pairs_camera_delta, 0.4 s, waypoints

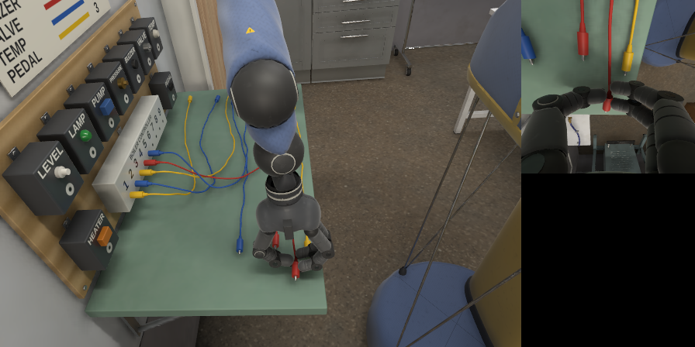R 68 176 665, 16 80 59, 99 -11 -12, 5, tips 0 -14 158, 15 12 159, -15 15 160. Base. Camera 1410, -9 -73 -67

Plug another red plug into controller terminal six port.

position x=-2 y=-12 z=-9 grip=-5 thumb thumb_x=+0 thumb_y=+7 thumb_z=-4 index index_x=+0 index_y=-5 index_z=-2 middle middle_x=+0 middle_y=-8 middle_z=-4 | base forward=+0 left=+0 turn_left=+0.0
